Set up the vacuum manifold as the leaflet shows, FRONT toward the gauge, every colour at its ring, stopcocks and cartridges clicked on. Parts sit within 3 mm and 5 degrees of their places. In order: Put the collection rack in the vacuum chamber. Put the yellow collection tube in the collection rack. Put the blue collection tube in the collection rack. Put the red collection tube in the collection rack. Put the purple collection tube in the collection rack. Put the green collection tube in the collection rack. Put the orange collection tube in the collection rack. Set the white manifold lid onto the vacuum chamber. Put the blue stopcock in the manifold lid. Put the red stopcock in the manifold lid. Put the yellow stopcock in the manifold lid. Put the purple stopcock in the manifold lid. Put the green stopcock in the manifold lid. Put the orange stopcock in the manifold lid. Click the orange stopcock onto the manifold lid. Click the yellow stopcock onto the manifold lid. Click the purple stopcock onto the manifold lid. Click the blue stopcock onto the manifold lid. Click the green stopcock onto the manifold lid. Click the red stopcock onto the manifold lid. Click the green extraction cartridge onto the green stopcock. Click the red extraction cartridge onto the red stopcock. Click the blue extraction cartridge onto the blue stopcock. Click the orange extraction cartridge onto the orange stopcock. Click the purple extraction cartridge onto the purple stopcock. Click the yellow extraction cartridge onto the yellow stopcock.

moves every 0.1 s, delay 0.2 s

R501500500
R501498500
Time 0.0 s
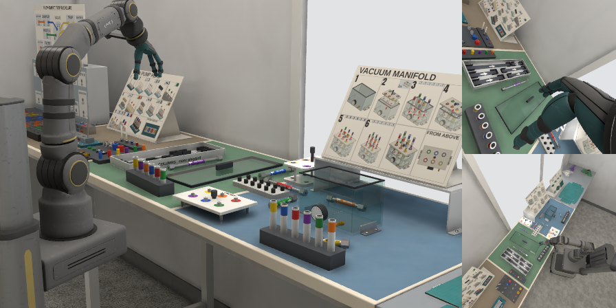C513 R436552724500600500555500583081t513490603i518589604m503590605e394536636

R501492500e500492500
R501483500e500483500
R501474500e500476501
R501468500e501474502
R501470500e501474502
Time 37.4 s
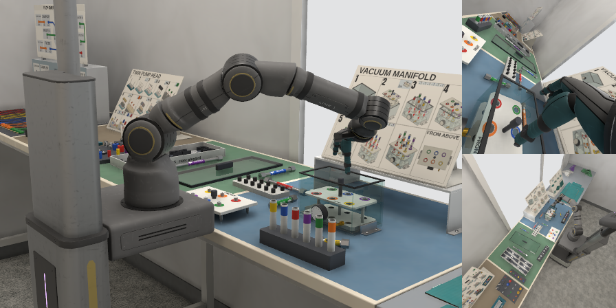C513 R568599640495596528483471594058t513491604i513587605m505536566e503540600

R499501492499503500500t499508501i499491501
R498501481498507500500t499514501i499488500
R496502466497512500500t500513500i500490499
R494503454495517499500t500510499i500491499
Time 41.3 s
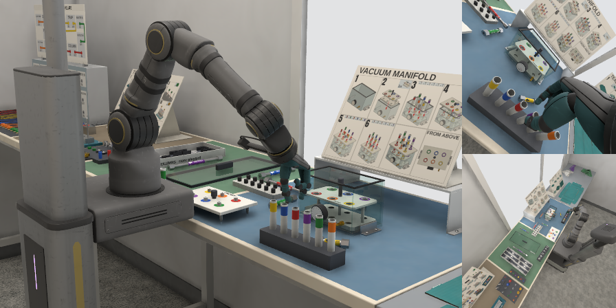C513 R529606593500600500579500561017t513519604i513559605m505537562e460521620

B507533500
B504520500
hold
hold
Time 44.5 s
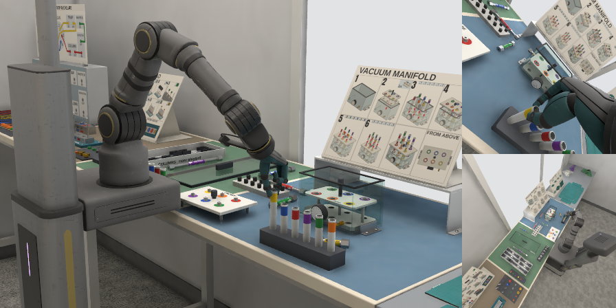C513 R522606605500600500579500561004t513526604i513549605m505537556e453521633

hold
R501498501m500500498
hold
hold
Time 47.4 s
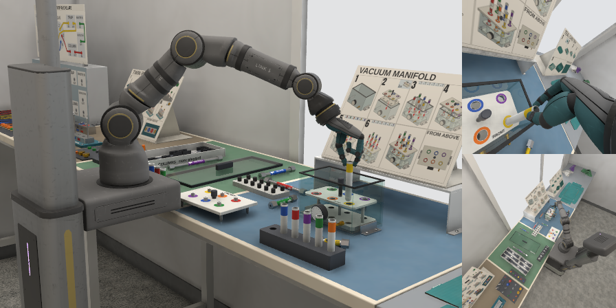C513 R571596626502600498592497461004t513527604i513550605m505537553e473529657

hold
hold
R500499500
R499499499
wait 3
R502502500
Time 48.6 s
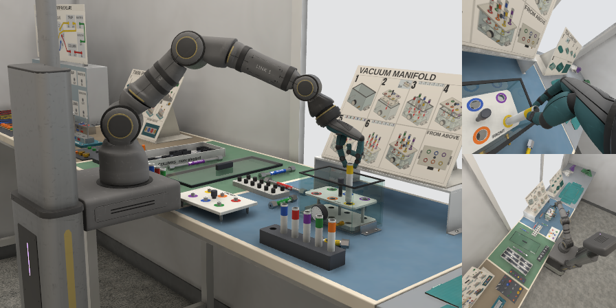C513 R571598625502600498592497461004t513527604i513550605m505537553e473530657

R500527500
R500528500
R500526500
R500520500
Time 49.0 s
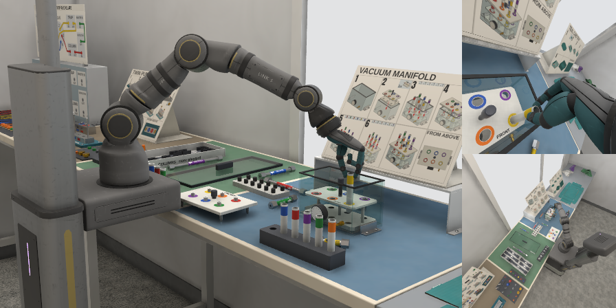C513 R572606625502600498592497461005t513526604i513549605m506538553e476532657

R500514501
R500509501
hold
hold
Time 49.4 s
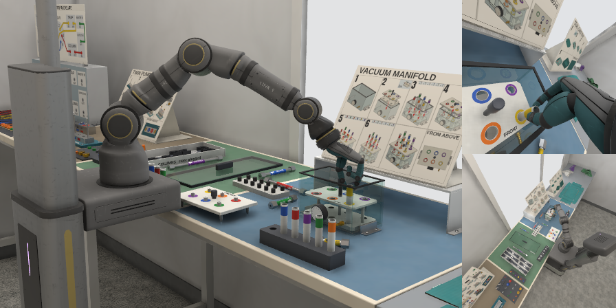C513 R572612625502600498592497461005t513526604i513549605m506538553e477534657

hold
Rt501509497i501491497
Rt500503499i500497499
Rt500499500i500501500
Rt500499500i500501500
Rt500498500i500502500
Rt500498500i500502500
Rt500497500i499503500
Rt500498500i499504500m500500502
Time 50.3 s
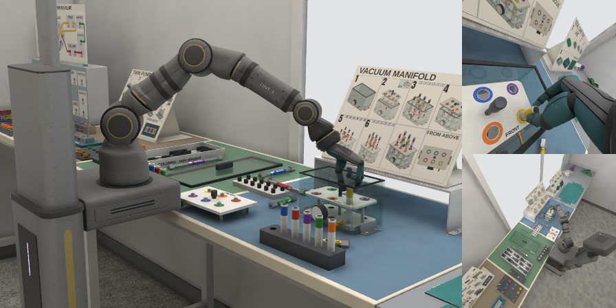C513 R572612625502600498592497461009t512524604i513552606m506538553e477534657

Rt501500500i500503500m500497504
Rm500500504
R500498500t500501500m500498504
R500490500m500500506
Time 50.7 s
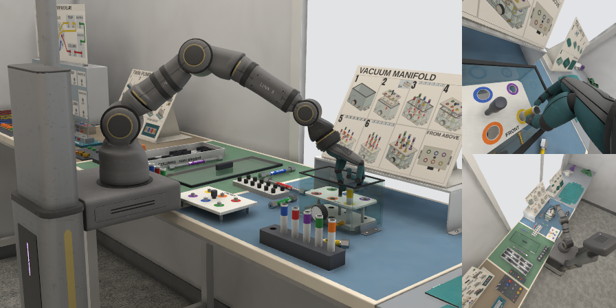C513 R572612625502600498592497461011t513523604i513556606m506536556e477534657

R500480500500499500500t500498500i500502500
R498469498t500496500i500504500
R494463493500497500500
R484463482500494500500
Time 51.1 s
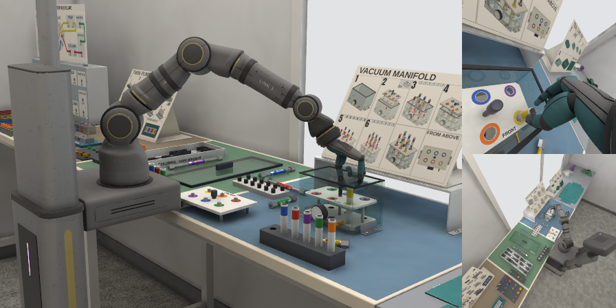C513 R571607625502600498592497462013t513521604i513558606m506536561e476532656

R472469471500490501500
R458479460500485501500
R448487455501481501500
R441492455501479501500
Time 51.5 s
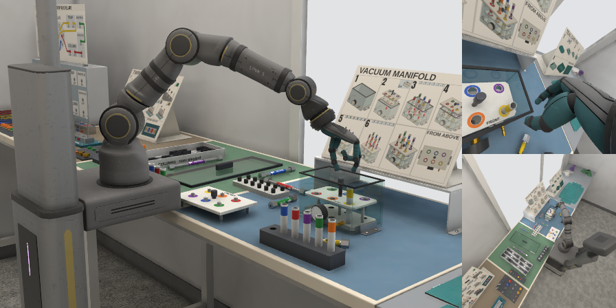C513 R563596617502600498596497472016t512519604i513560606m506536562e467525649

R437495459501478501500
R436500466500478501500
R440507473501479502500
R452518483501484502500
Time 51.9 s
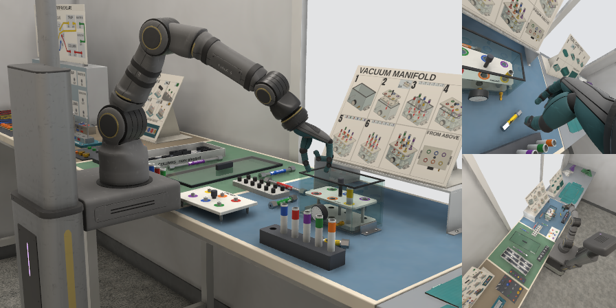C513 R542594603502600499600498496016t512519604i513560606m506536562e453519639

R467526490501489501500
R482529496500494501500
R492525498
R498516500
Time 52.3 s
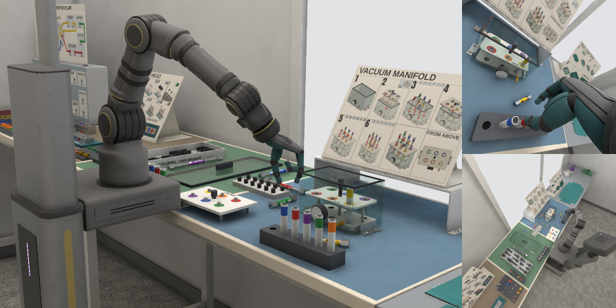C513 R528601598501600500599499512016t512519604i513560606m506536562e448518635

hold
hold
hold
hold
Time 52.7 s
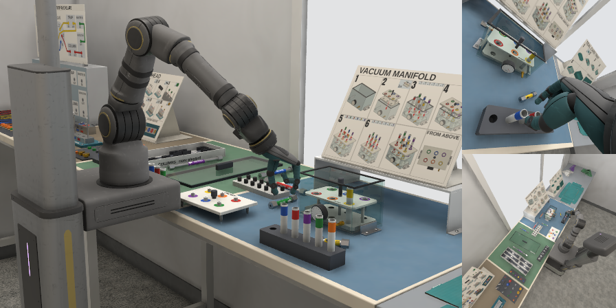C513 R527605598500600500599500513016t512519604i513560606m506536562e448519634

R501509500
R501517500
R501523500
R501523501
R501516501
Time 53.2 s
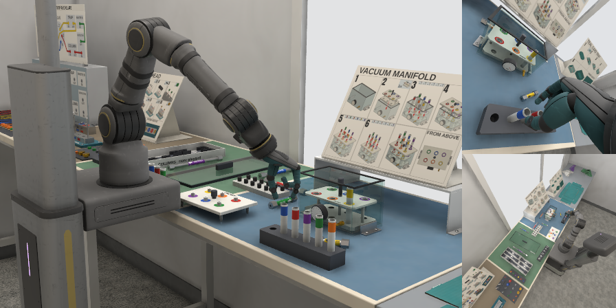C513 R528610598500600500599500512016t512519604i513560606m506536562e450521632

hold
hold
Rt500503500i500496500
Rt500505500i500494500
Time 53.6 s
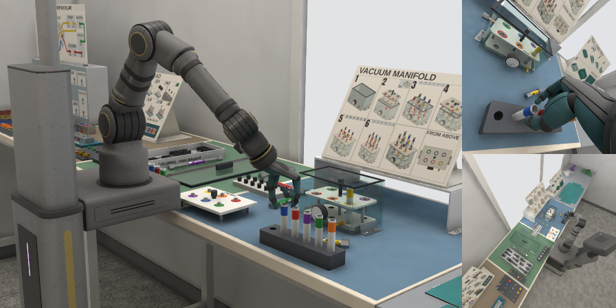C513 R528614598500600500599500513016t512519604i513560606m506536562e451522630

Rt500505500i500494500
Rt500505500i500493500
Rt500504500i500493500
Rt500504500i501493500
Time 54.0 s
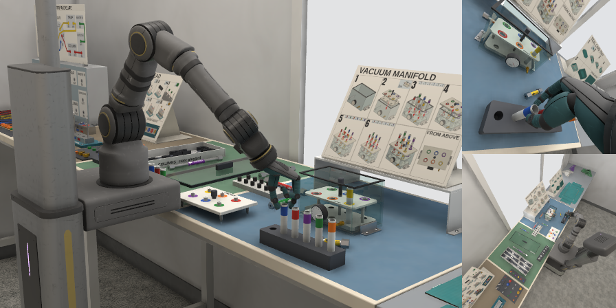C513 R528614598500600500599500513008t513524604i513553606m506536562e451522630

Rt500501500i500496499
Rt500506498i501493497m500500499
Rt501511496i502489495m500500497
Rt501513496i502488496
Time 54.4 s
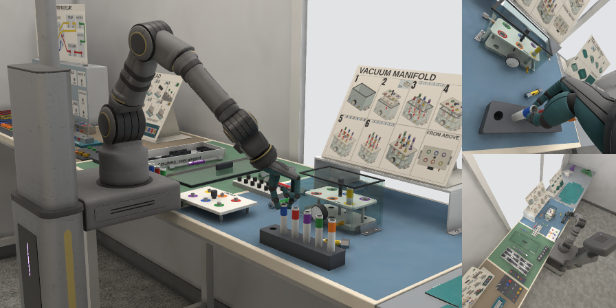C513 R528614598500600500599500513006t513525605i513549606m506536562e451522630

R501499501t502513496m500500497
R501494501i502488496m500500497
R501487501
R500478501m500500497
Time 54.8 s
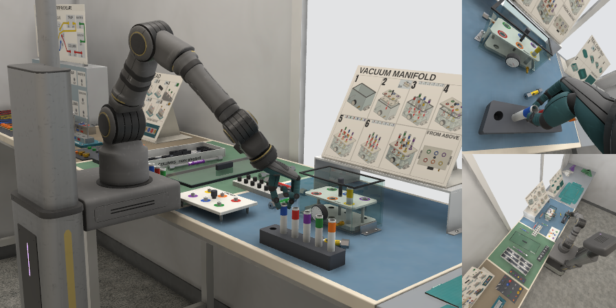C513 R528613598500600500599500512004t513526604i513549606m506536558e451522630

R500474501
R500475501
R500481500m500500498
R501488500
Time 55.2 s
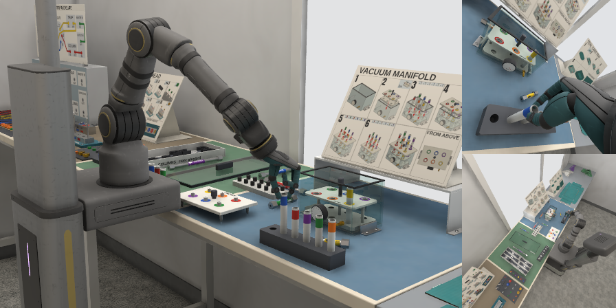C513 R528606598500600500599500513004t513526604i513549606m506537555e449519633

hold
Rm500501499
hold
hold
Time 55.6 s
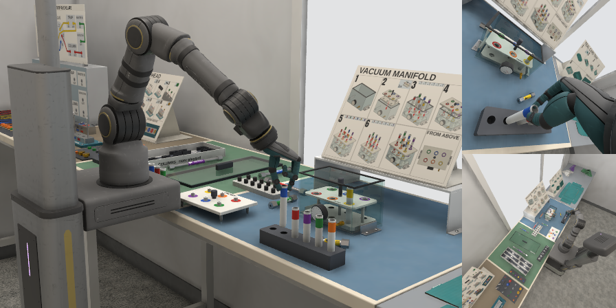C513 R528603598500600500599500513005t513526604i513549606m506538553e448519634

hold
hold
R501501501
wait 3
R501491501
R504481503500501500500
R515470507500505500500
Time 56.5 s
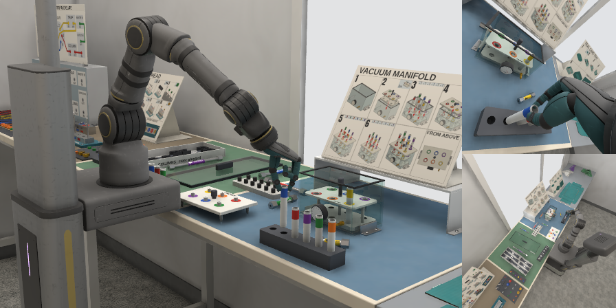C513 R528603598500600500599500512005t513526604i513549606m506538553e448519635

R527465513500511500500
R542465521500517500500
R552469531500522499500
R557473540499524499500
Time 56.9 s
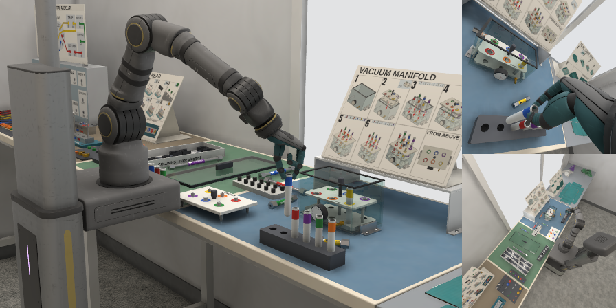C513 R534593600500600500600500505005t513526604i513549606m506538553e449517639

R557476547499525499500
R554478552499526499500
R550482557499526498500
R545487560499525498500
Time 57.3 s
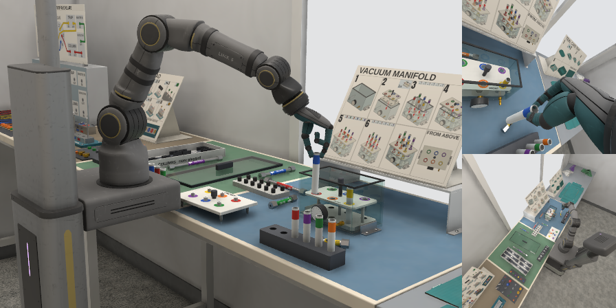C513 R553584613499600499597500477005t513526604i513549606m506538553e458519648

R540495561499523498500
R533506557500520499500
R526518549500516499500
R517529536500512500500
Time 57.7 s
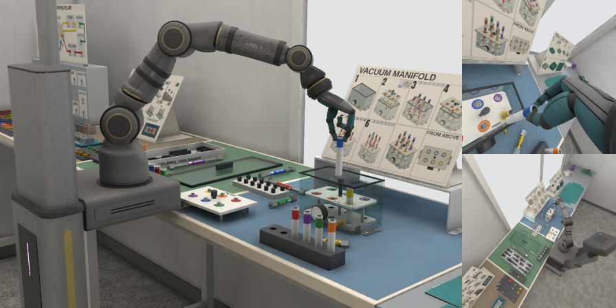C513 R568581632500600498587499451005t513526604i513549606m506538553e469526660

R511536524500508500500
R505534512500504499500
R502527505
R500516501
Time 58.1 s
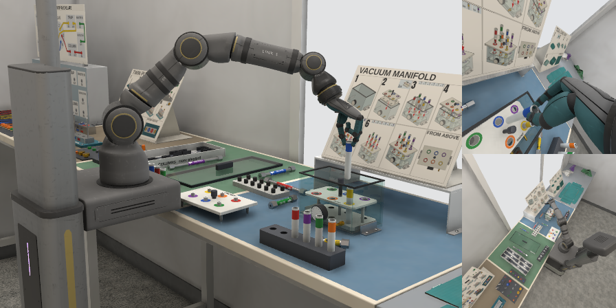C513 R574590644500600498579499439005t513526604i513549606m506538553e475532667

R500507500500500500500
hold
R500501500
hold
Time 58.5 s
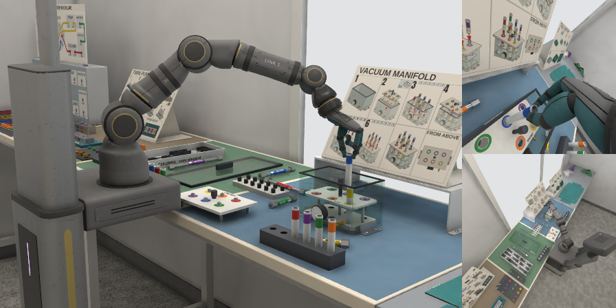C513 R575596645501600498579498439005t513526604i513549606m506538553e475533668

hold
hold
hold
R500499499
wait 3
R500505500
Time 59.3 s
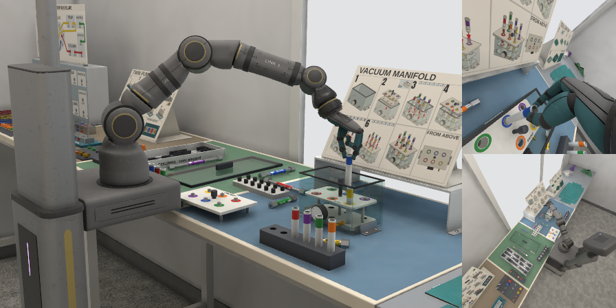C513 R575596645501600498579498439005t513526604i513549606m506538553e476533668

R500511500
R500521500
R500527500
R500531500
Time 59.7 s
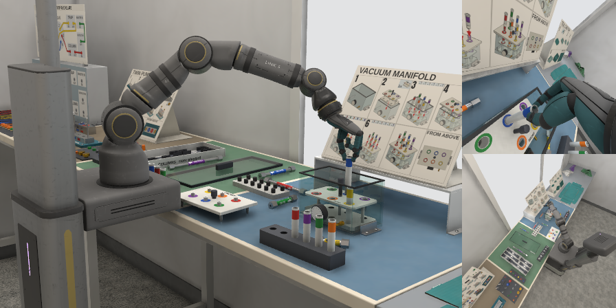C513 R575599645501600498579498439005t513526604i513549606m506538553e476534668

R500530500
R500525500
R500518500
R500510500
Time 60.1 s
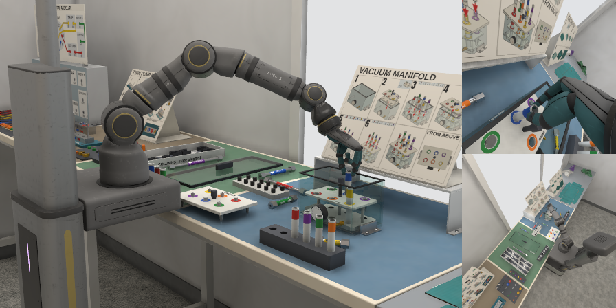C513 R575609645501600498579498439005t513526604i513549606m506538553e478537669

hold
hold
R500500500
hold
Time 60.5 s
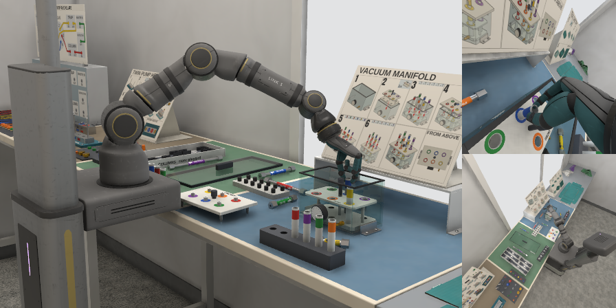C513 R575612645501600498579498439006t513525604i513549606m506538553e479538669

hold
Rt501506498i501494498
Rt500499500i500499500
Ri500501500
Rt500499500i500502500
Rt500498500i500502500
Rt500497500i499503500
hold
Rt500499500i500504499m500499504
Rt500501500
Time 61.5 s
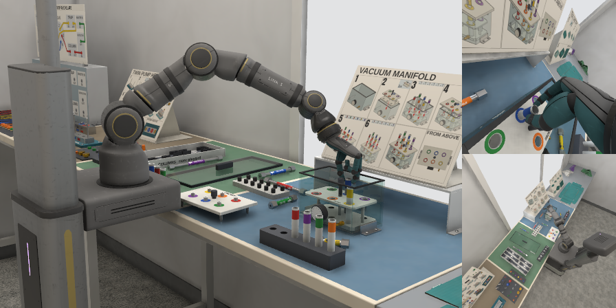C513 R575612645501600498579498439011t513522604i513553606m506538553e479538669

Ri500502500m500498504
R500495500m499500505
R500486500
R499474498500499500500t500497500i500504500
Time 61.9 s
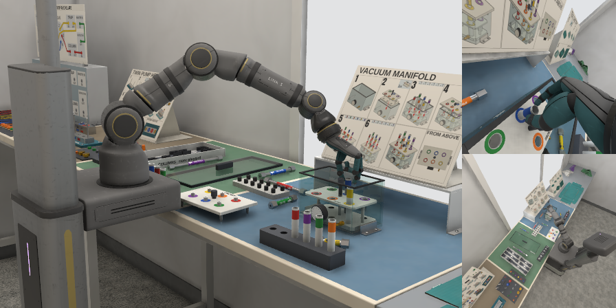C513 R575612645501600498579498439011t513522604i513556606m506536558e479538669

R498464495m500500502
R494462483500496500500t500497500m500500502
R489466467500492501500i500501500
R482475450501487501500
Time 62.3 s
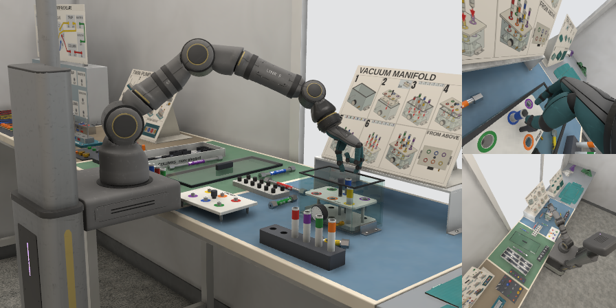C513 R574602643501600498580498440016t513520604i513560606m505536562e476534667

R475484438501483500500
R467491432501480500500
R461495431500479500500
R455496434500478500500
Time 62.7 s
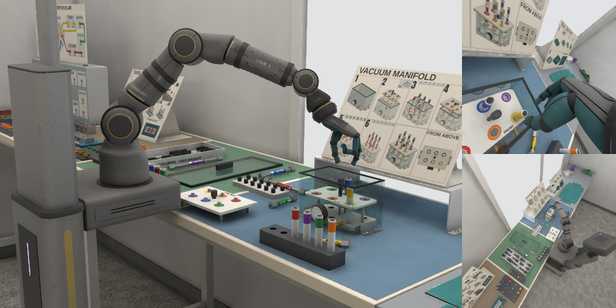C513 R566595624500600499589499455016t513519604i513560606m505536562e469526654

R450496438500478500500
R447497443500478500500
R445502449500478500500
R450511460500481501500
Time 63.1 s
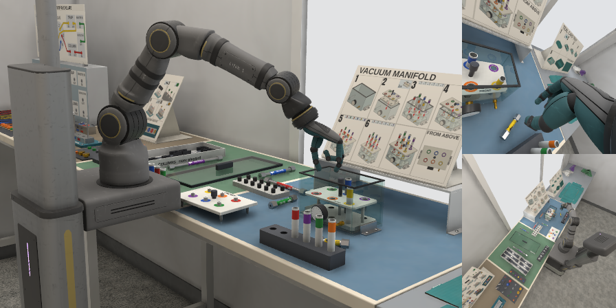C513 R549594603501600500598499479016t513519604i513560606m505536562e456521638

R461522472500486501500
R475528484500491501500
R488528492
R496522497
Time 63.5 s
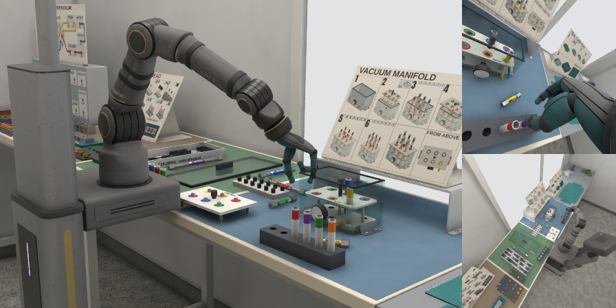C513 R534600592500600500600500498016t513519604i513560606m505536562e449521630

R499512500
hold
hold
hold
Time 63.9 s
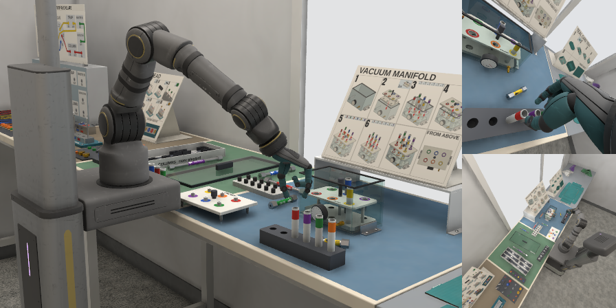C513 R533605591500600500600500499016t513519604i513560606m505536562e449523627

R501508500
R502517500
R502523500
R501523500
R501515501
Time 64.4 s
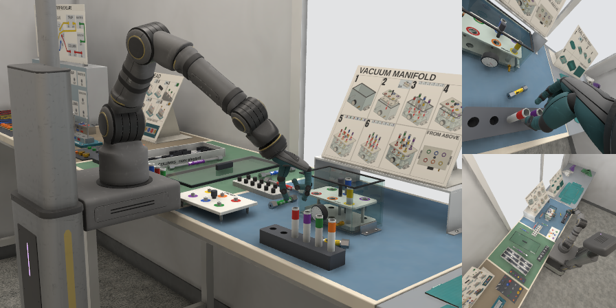C513 R533609591500600500600500499016t513519604i513560606m505536562e450524626

hold
R501502501
Rt500502500i500496500
Rt500505500i500494500
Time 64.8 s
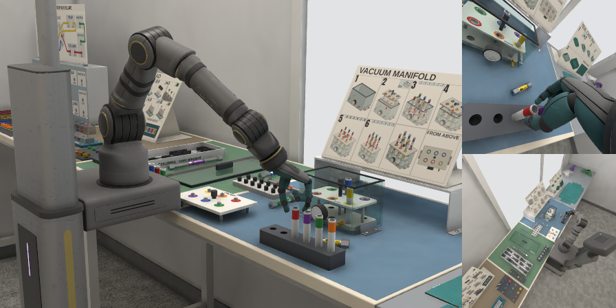C513 R533614591500600500600500499016t513519604i513560606m505536562e451526624

Ri500494500
Rt500504500i500494500
Rt500503500i500494500
Rt500503500i500494500
